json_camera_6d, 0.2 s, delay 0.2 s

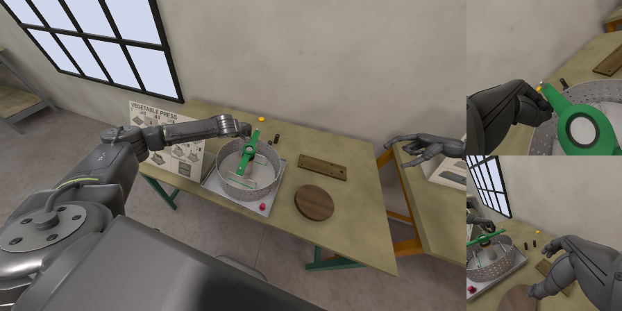R 493 -2 469, -64 49 59, -2 -78 62, 63, tips 13 2 104, 20 77 106, 5 77 105, -8 34 56, -18 33 50. L 65 -74 708, 20 54 82, -50 77 -39, 0, tips 12 -35 104, 20 -41 105, 5 -41 105, -9 -36 47, -18 -35 43. Base. Head 21 52. Camera 724, 0 -62 -78
{"right": {"position": [0.493, -0.002, 0.469], "rotation": [-0.769, -0.384, -0.512, -0.024, -0.782, 0.623], "gripper": 0.063, "thumb": [0.013, 0.002, 0.104], "index": [0.020, 0.077, 0.106], "middle": [0.005, 0.077, 0.105], "ring": [-0.008, 0.034, 0.056], "little": [-0.018, 0.033, 0.050]}, "left": {"position": [0.065, -0.074, 0.708], "rotation": [0.846, 0.330, -0.419, -0.496, 0.775, -0.392], "gripper": 0.000, "thumb": [0.012, -0.035, 0.104], "index": [0.020, -0.041, 0.105], "middle": [0.005, -0.041, 0.105], "ring": [-0.009, -0.036, 0.047], "little": [-0.018, -0.035, 0.043]}, "base": [0.000, 0.000, 0.000], "head": [0.367, 0.899]}

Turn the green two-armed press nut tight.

{"right": {"position": [0.494, -0.002, 0.469], "rotation": [-0.768, -0.384, -0.513, -0.025, -0.782, 0.622], "gripper": 0.063, "thumb": [0.013, 0.002, 0.104], "index": [0.020, 0.077, 0.106], "middle": [0.005, 0.078, 0.105], "ring": [-0.008, 0.034, 0.056], "little": [-0.018, 0.033, 0.049]}, "left": {"position": [0.134, -0.013, 0.660], "rotation": [0.847, 0.332, -0.415, -0.494, 0.779, -0.386], "gripper": 0.000, "thumb": [0.013, -0.038, 0.103], "index": [0.019, -0.040, 0.105], "middle": [0.004, -0.040, 0.104], "ring": [-0.009, -0.035, 0.049], "little": [-0.017, -0.034, 0.045]}, "base": [0.000, 0.000, 0.000], "head": [0.365, 0.899]}
